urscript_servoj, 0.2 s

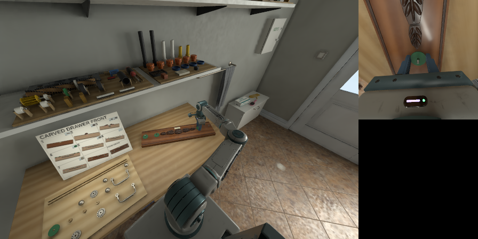R joints 93 94 89 77 -93 88 -76, 408 -510 36, 0 1 -100, 87 -50 0, 38. Torso joints 588. Base. Camera -14 94 767, 55 -50 -67, -67 -74 0
servoj([1.6145, 1.6320, 1.5464, 1.3359, -1.6147, 1.5337, -1.3255])
rq_move(167)
set_torso([0.588])
set_base([0.000, 0.000, 0.0000])

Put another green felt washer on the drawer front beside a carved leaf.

servoj([1.6151, 1.6332, 1.5454, 1.3341, -1.6156, 1.5324, -1.3279])
rq_move(139)
set_base([0.000, 0.000, -0.0002])
